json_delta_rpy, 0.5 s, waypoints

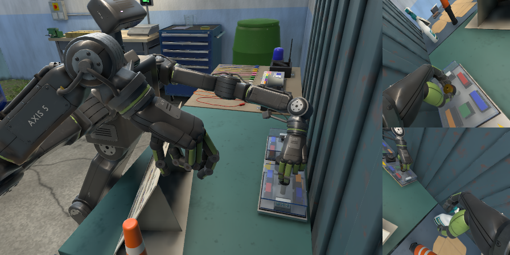R 403 -420 382, 0 0 -100, 97 26 0, 46, tips 15 16 124, 24 77 126, 6 77 125, -10 40 66, -21 39 59. L 594 -20 94, 0 -1 -100, 9 100 -1, 19, tips 15 -29 124, 24 -62 126, 7 -64 125, -10 -43 56, -22 -42 51. Base. Camera 543 -759 660, -30 83 -48, 95 31 -5

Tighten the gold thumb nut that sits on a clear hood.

{"right": {"position": {"x": 0.1, "y": -0.3, "z": -0.2}, "rotation": {"roll": 0.0, "pitch": -0.1, "yaw": 0.0}, "thumb": {"thumb_x": 0.0, "thumb_y": -0.7, "thumb_z": 0.0}, "index": {"index_x": 0.0, "index_y": 0.1, "index_z": 0.0}, "middle": {"middle_x": 0.7, "middle_y": 0.9, "middle_z": 0.1}, "ring": {"ring_x": -0.1, "ring_y": 0.4, "ring_z": -0.3}, "little": {"little_x": 0.3, "little_y": 0.0, "little_z": 0.2}}, "left": {"position": {"x": 0.7, "y": 0.0, "z": 2.0}, "rotation": {"roll": 0.0, "pitch": 0.1, "yaw": 35.1}, "grip": 0.35, "thumb": {"thumb_x": -0.2, "thumb_y": 6.9, "thumb_z": 0.2}, "index": {"index_x": 0.3, "index_y": -9.8, "index_z": -0.8}, "middle": {"middle_x": 0.1, "middle_y": -6.0, "middle_z": 0.1}, "ring": {"ring_x": 0.1, "ring_y": 2.0, "ring_z": 6.1}, "little": {"little_x": 1.0, "little_y": 2.0, "little_z": 5.0}}, "base": {"forward": 0.1, "left": -0.3, "turn_left": 0.0}}
